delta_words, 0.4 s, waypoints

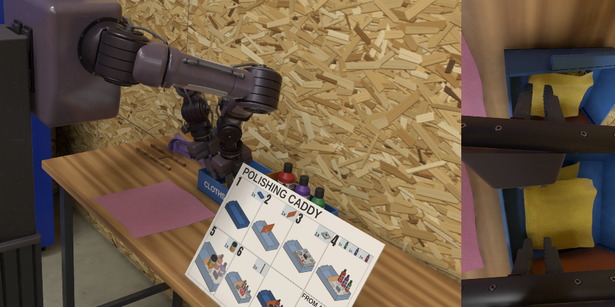R 76 785 1615, 15 95 28, 77 -29 57, 15. L 22 786 1687, 37 93 -3, 77 -28 57, 15. Base. Camera 846, 3 39 92, 100 -8 0

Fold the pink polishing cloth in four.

R left 10 up 56 near 14 tipnear 4 tipleft 5 open 7 L left 21 up 56 tipnear 4 tipleft 6 open 7 B500500500
